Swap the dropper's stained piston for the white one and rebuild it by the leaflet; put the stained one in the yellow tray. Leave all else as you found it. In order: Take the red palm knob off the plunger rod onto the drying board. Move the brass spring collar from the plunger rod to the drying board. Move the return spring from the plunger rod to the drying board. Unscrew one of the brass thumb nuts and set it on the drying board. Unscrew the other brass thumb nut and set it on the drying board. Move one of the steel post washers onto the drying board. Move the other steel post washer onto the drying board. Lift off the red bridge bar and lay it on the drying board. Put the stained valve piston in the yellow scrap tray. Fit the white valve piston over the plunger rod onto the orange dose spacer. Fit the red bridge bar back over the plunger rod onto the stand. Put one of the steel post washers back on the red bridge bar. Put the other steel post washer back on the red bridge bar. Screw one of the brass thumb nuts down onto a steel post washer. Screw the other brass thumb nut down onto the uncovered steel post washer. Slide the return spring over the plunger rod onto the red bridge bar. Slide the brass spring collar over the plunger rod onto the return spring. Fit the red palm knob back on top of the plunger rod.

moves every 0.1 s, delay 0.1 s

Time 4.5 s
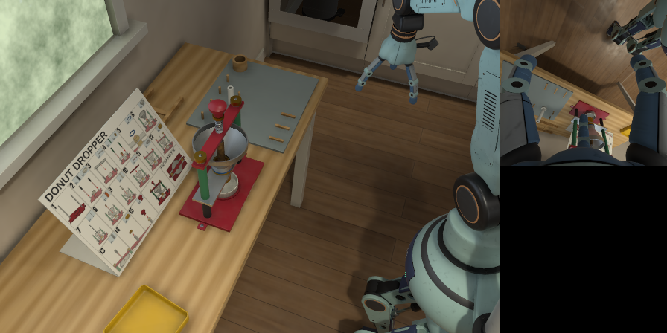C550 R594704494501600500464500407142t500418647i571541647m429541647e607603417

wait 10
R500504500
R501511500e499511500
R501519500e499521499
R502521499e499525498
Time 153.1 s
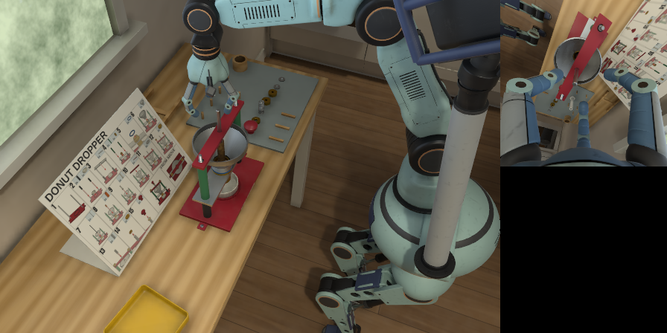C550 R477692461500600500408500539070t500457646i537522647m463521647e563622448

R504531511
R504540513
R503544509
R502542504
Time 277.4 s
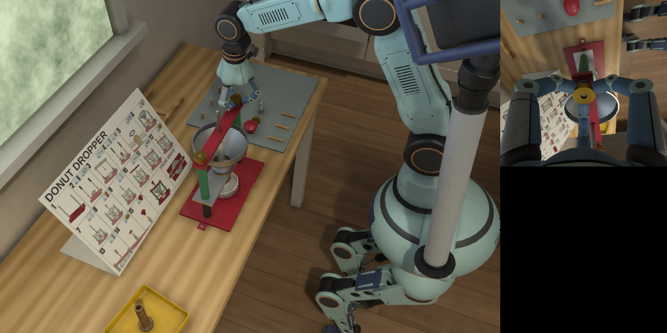C550 R492717491500600500538500407026t500480631i518511631m482511631e565622457

R500501500500551499500
R500500500500552499500
R500501500499552500500
R500501500499551500500
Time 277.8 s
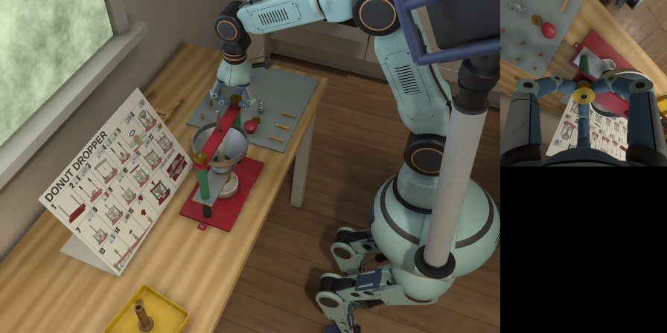C550 R492717491500600501472501404026t500480631i518511631m482511631e565622457

R500501500500552500500
R500501500500551500500
R500501500500551500500
R500501500499552499500
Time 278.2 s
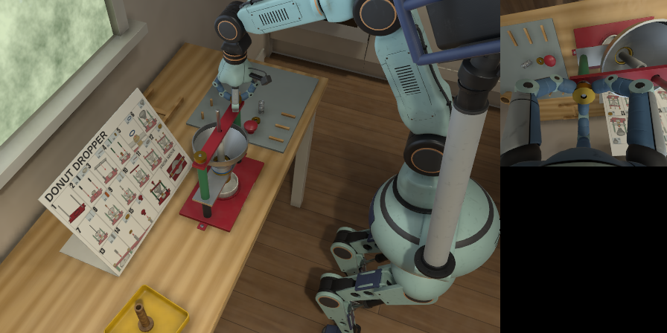C550 R492717491500600501413500451026t500480631i518511631m481511631e565622457

R501501500499551499500
R501501500500551500500
R500501500500551500500
R500501500500551500500
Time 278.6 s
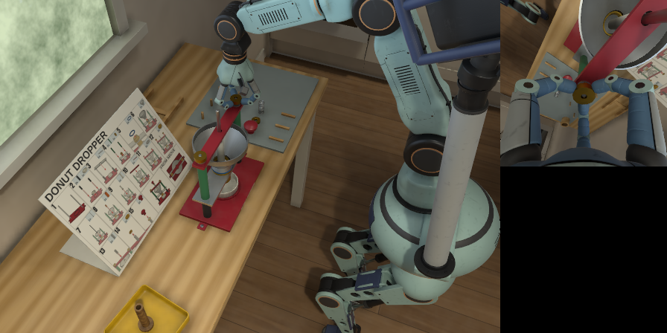C550 R492717491500600500407500536026t500480631i518511631m481511631e565622457

R500501500500552500500
R500501499499551500500
R500501499499551500500
R500501500500551500500i492495495m509495495
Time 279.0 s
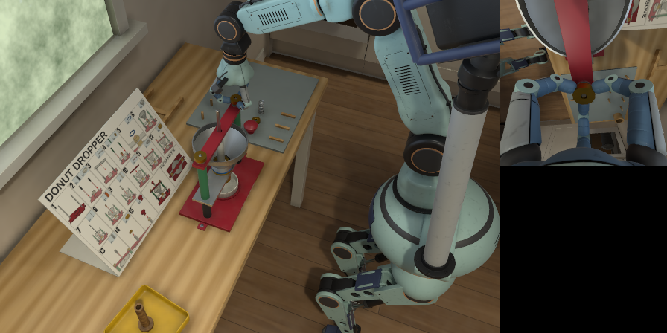C550 R492717491500600500458500591026t500480631i518511631m481511631e565622457

R500501499500552500500
R500501499500551500500
R500501500500551499500
R500501500500551499500
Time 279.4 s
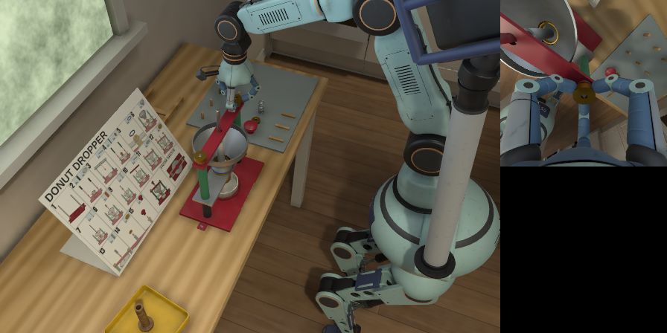C550 R492717491500600500533500594026t500480631i518511631m482511631e565622457

R500501499500550500500
R500500500500551500500
R500501500500552500500t500504498i493497497m506496497
R500501500500552500500t500502499i497499499m502499499
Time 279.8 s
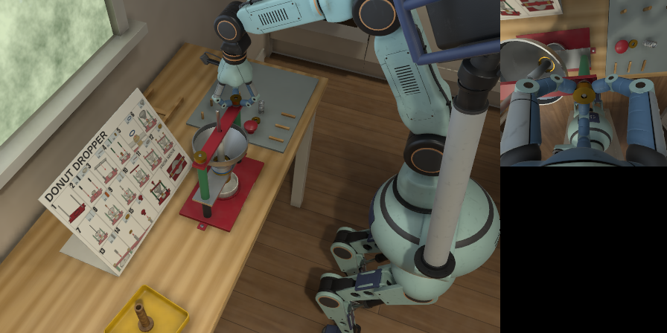C550 R492717491500600500590500544026t500480631i519511631m482511631e565622457

R500501500500547500500t500499500i501500500m499500500
R500501500500529500500t500497500i502502500m497502500
R500501499500511500500t500497500i502502500
Rm498501500
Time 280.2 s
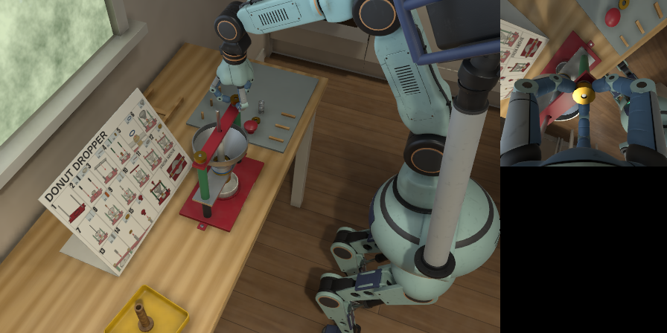C550 R492717491500600500598500482029t500478631i520511632m481512631e565622457

R500500500i501501500
R500500500500496500500
R500500500500476500500t500499500
R500500500500456500500t500498501m499500501
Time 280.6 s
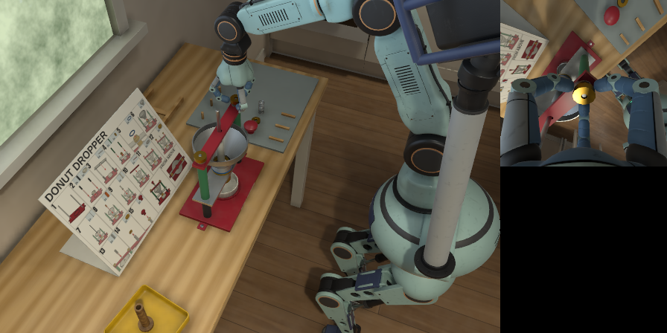C550 R492718491500600500598500481033t500476631i521513632m479513631e565622457

R500499500500447500500i501500501
R500499501500445500500m498500501
R500500501500444501500
R500500500500445501500
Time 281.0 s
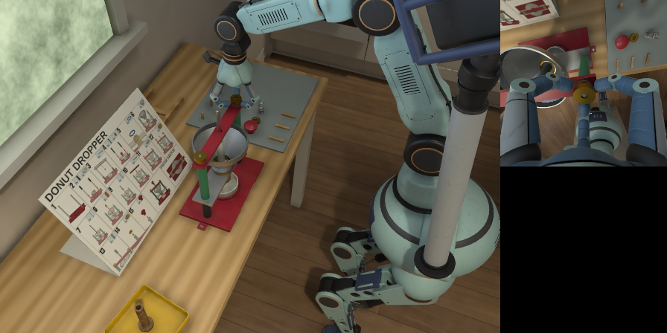C550 R492717491500600500585500553035t500474632i522513632m478513632e565622457

R500500500500446500500
R500500500500445500500
R500500500500444501500
R500500500500445501500
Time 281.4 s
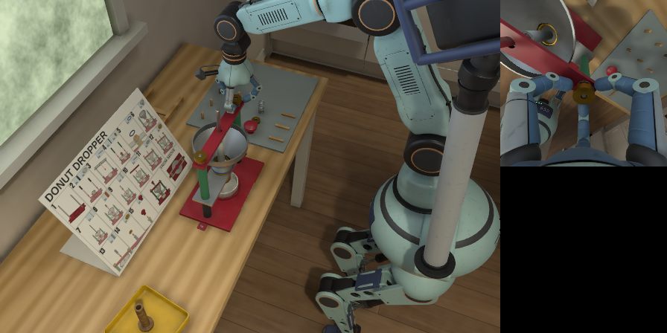C550 R492717491500600500528500596036t500474632i522513633m477513632e565623458

R500500500501445500500
R500500500501445500500
R500500500500444500500
R500500500500446500500
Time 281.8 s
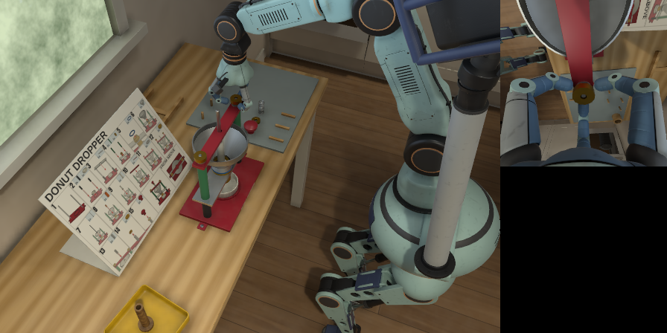C550 R492717491500600500439500579036t500474632i522513633m477513632e565622457

R500500500500446500500
R500500500500444500500
R500500500500444500500
R500500500500446500500
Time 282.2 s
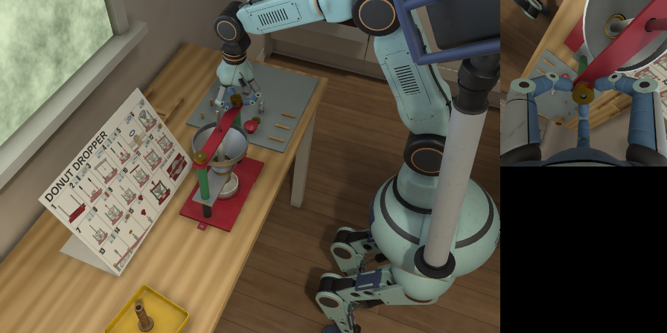C550 R492717491500600500400500508036t500474632i522513633m477513632e565622457

R500499500500445501500
R500499500500445501500
R500500500501444500500
R500500500501445500500
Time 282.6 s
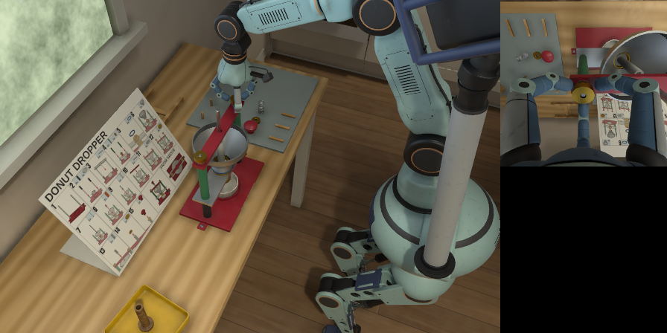C550 R492717491500600500420500440036t500474632i522513633m477513632e565622457

R500500500500445500500
R500500500500445500500
R500500500500446501500
R500500500500445501500t500505500i496497500m504498500
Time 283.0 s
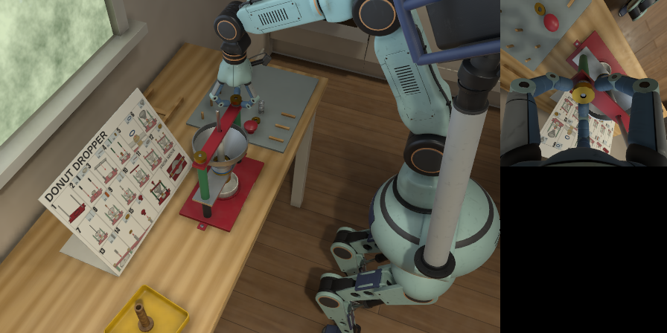C550 R492717491500600500491500400036t500474632i522513633m477513632e565622457

R500500500501445500500
R500500500501448500500i496498500m504498500
R500500500500469500500t500498500m504498500
R500500500500489500500t500500499i498499498m502499499
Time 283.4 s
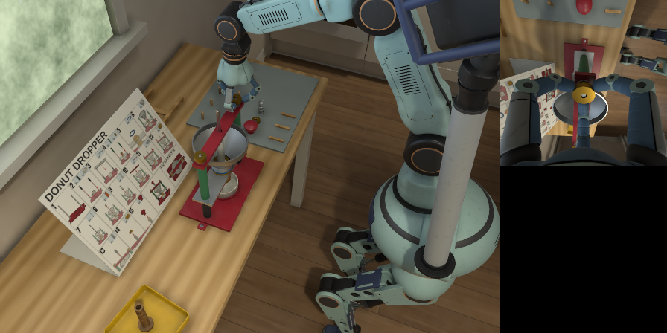C550 R492717491500600500573500432030t500478633i520511633m480511633e565622457

Rt500503498i494496496m505497497
Rt500507497i490494494m509495494
R500500500500504500500
R500499500500524500500i490494495m509495495
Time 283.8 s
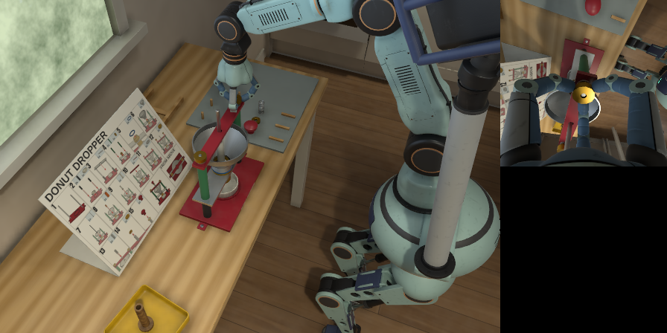C550 R492717491500600500580500440028t500478632i519511632m481510632e565622457

R500499500499544500500t500506497
R500499500499553500500i490494494m509495495
R500500500500555500500t500507496i489494493m510495494
R500500500500555499500
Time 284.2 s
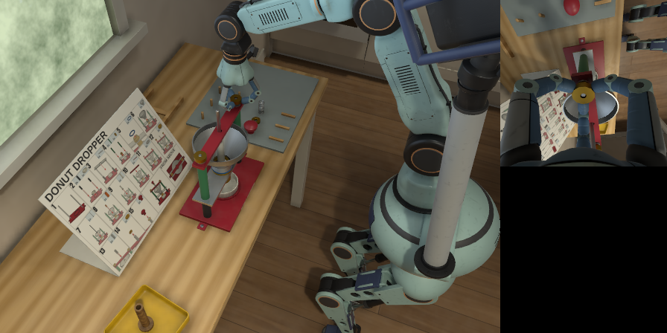C550 R492717491500600500546500411026t500478632i518510632m482510632e565622457

R500499500500556499500
R500499500500556500500
R500499500500555500500
R501499500499555500500
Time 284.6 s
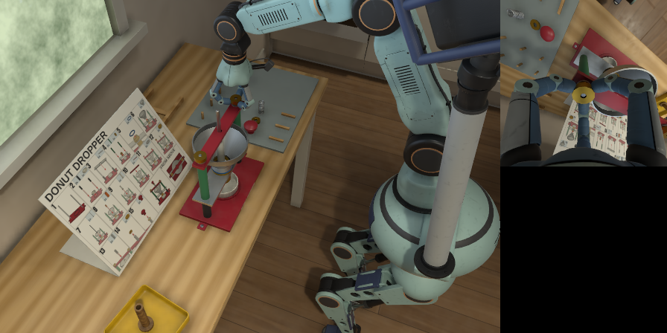C550 R492717491500600501465501406026t500479632i518511632m482510632e565622457

R500500500499555500500
R500500500500555500500
R501499500500555499500
R500499499500555500500
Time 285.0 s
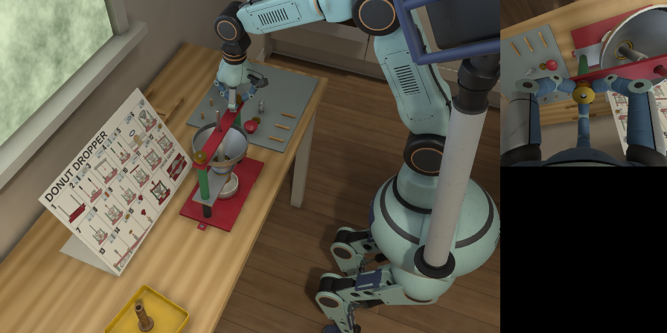C550 R492717491500600500404500473026t500479632i518511632m482510632e565622457

R500500499500555500500
R501499499499555500500
R500499500499555500500
R500499500500555500500
